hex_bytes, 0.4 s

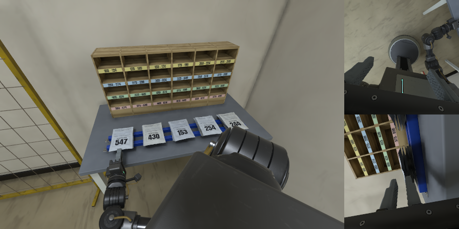R -253 577 417, -19 0 98, 0 100 0, 17. L -274 112 -48, 0 100 0, 55 0 83, 110. Base. Head -57 39. Camera 1401, 0 63 78, 100 0 0

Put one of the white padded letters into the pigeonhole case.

7FA8358A081480B7FDD77800800800800800800000800800800800800
